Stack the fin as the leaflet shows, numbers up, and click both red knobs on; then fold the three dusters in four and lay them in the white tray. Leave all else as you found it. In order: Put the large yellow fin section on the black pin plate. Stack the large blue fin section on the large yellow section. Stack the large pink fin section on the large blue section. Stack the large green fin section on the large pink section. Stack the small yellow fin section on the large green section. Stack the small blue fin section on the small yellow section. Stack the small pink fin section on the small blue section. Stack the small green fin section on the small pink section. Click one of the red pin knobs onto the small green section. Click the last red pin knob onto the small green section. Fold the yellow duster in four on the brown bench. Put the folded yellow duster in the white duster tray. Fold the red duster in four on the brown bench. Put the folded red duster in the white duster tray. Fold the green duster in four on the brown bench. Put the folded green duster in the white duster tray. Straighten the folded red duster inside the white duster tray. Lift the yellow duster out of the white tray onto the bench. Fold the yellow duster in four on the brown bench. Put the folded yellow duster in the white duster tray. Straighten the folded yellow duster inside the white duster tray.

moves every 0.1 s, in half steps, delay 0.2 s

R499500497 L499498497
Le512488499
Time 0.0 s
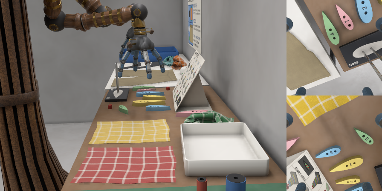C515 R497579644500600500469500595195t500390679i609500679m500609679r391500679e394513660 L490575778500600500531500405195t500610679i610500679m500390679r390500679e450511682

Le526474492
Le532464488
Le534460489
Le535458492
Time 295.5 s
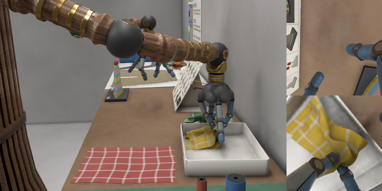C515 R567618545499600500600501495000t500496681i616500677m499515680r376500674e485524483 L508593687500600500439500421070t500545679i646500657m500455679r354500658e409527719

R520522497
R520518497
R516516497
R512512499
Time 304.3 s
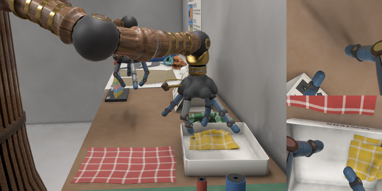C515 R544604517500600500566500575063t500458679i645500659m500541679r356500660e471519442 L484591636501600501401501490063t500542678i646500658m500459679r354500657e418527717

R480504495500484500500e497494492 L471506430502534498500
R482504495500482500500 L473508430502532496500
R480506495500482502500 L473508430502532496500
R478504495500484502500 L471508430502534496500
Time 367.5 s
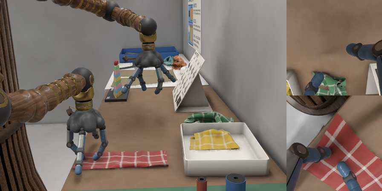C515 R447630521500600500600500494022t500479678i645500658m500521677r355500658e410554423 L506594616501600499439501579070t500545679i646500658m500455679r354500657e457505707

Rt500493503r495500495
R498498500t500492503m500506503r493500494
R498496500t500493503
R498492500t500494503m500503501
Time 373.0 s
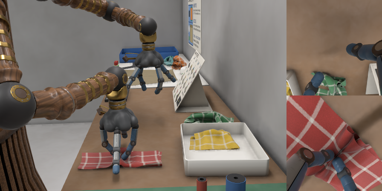C515 R476630519501600500600499495002t500486679i646500657m500507680r354500658e422554429 L506594616501600499439501579070t500545679i646500658m500455679r354500657e457505707

Rt500525484i492500506m500466474r508500506
Ri492500506r508500506
Ri492500506r508500506
Ri492500505r508500505
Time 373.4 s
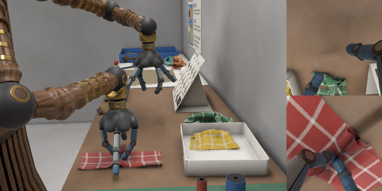C515 R476630519501600500600499495000t500489679i638500663m500508679r362500664e422555429 L506594616501600499439501579070t500545679i646500658m500455679r354500657e457505707

Ri492500505r508500505
Ri492500505r508500505
Ri492500505r508500505
Ri491500505r509500505
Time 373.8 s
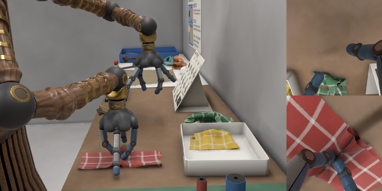C515 R476630519500600500600500495000t500489679i629500670m500508679r371500670e422554429 L506594616501600499439501579070t500545679i646500658m500455679r354500657e457505707

Ri491500504r507500504
Ri493500503r505500502
Rr504500502
hold
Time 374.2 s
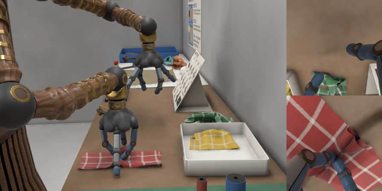C515 R476630519500600500600500495000t500489679i619500675m500508679r380500676e422555429 L506594616501600499439501579070t500545679i646500658m500455679r354500657e457505707

Rr502500501
hold
R498502498t500523485i501500500m500468475r499500499
R498498498t500515491i511500495m500479485r489500494
R500494500t500503497i520500488m500496496r476500486
R500488500t500498500i522500486m500505500r478500486
R498484500t500496500i516500489m500506500r484500489
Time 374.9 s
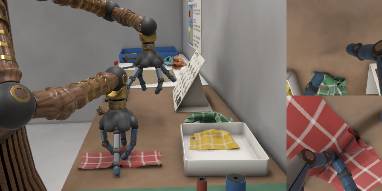C515 R476630519500600500600500495000t500489679i619500675m500508679r381500676e422554429 L506594616501600499439501579070t500545679i646500658m500455679r354500657e457505707

R496486498t500489501i511500492m500513501
R496492498t500486501i507500494m500516501r491500492
R498496500t500486501m500516501r495500496
Rt500491500m500510500r496500496
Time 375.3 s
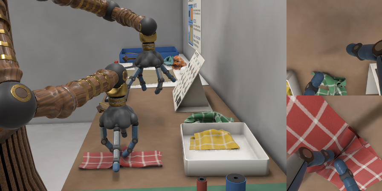C515 R476627519501600500600499495011t500484678i642500661m500515678r360500663e422554429 L506594616501600499439501579070t500545679i646500658m500455679r354500657e457505707

Rt500496500m500505500
hold
hold
R498500498t500502500m500499500
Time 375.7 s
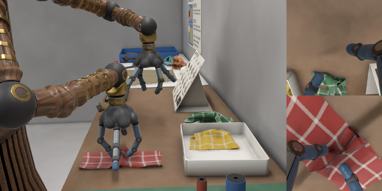C515 R476627519501600500600499495039t500470679i646500657m500529679r355500659e422554429 L506594616501600499439501579070t500545679i646500658m500455679r354500657e457505707

R498504498t500503499i500500501m500497499
R498508500t500508497i496500504m500490496r504500504
R498510500t500501500i499500501m500499500r499500500
R498510500t500505498i498500502m500494497r503500503
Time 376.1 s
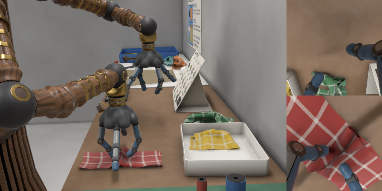C515 R476628518501600500600499495036t500472679i647500657m500528678r354500658e422554429 L506594616501600499439501579070t500545679i646500658m500455679r354500657e457505707

R496510500t500497501i502500498m500503502r499500499
R498508500t500502499i502500498m500498499r500500499
R498506498t500504498i498500502m500493497r503500502
R498502498t500505498i492500506m500494497r508500506
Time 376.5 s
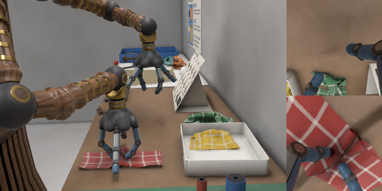C515 R476630519500600500600500495029t500475677i644500660m500524677r356500660e422555429 L506594616501600499439501579070t500545679i646500658m500455679r354500657e457505707

Rt500502499i490500507m500497499r508500506
Ri492500506r504500503
Rt500499501i492500505m500502501
Rt500498501i492500505m500502501r497500497
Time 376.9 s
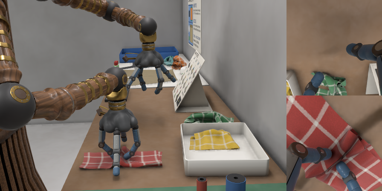C515 R476631518500600500600500495020t500479676i634500667m500519675r370500670e421555429 L506594616501600499439501579070t500545679i646500658m500455679r354500657e457505707

Ri496500502m500503502r495500496
Rt500498501m500503502r493500495
Rt500498502i504500497m500503502r491500493
Ri507500496m500503501r490500492
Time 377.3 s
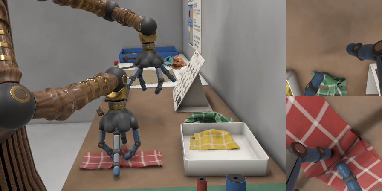C515 R476631518501600500600499495024t500478677i627500671m500521676r372500671e421555429 L506594616501600499439501579070t500545679i646500658m500455679r354500657e457505707

Ri508500495m500502501r491500493
Ri507500495r491500493
Ri505500496r491500493
Ri505500496
